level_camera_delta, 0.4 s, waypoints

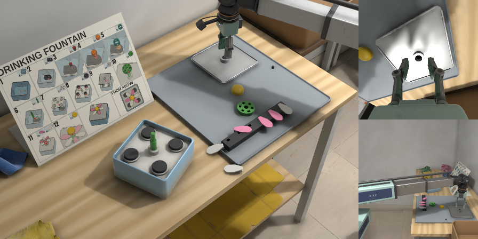R 160 1046 1326, 0 100 0, -30 0 96, 45. Base. Camera 1109, 0 72 69, 100 0 0

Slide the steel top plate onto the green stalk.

R501530502500499499500 B500500500
